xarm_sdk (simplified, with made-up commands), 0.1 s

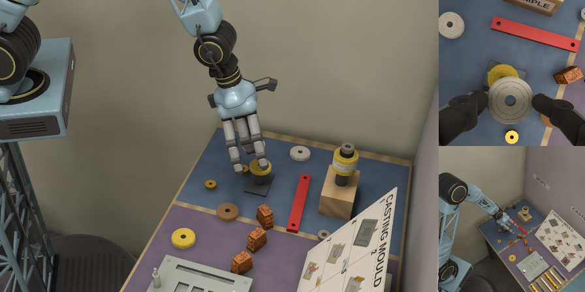R 619 -136 1014, 31 -9 -95, -21 -98 2, 49, tips 0 -39 176, 30 105 171, 0 33 178, -30 105 171. Camera 404 -1133 1842, 10 76 -64, 99 -14 -1
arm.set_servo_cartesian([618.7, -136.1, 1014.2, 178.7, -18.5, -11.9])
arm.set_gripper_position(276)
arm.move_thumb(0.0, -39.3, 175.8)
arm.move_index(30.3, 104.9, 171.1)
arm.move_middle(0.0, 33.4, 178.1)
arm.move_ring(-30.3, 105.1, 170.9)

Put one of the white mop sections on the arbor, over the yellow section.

arm.set_servo_cartesian([638.8, -130.8, 1003.0, 178.6, -18.6, -11.8])
arm.set_gripper_position(192)
arm.move_thumb(0.0, -31.8, 174.6)
arm.move_index(30.3, 104.7, 171.2)
arm.move_middle(0.0, 22.8, 175.8)
arm.move_ring(-30.3, 104.7, 171.1)
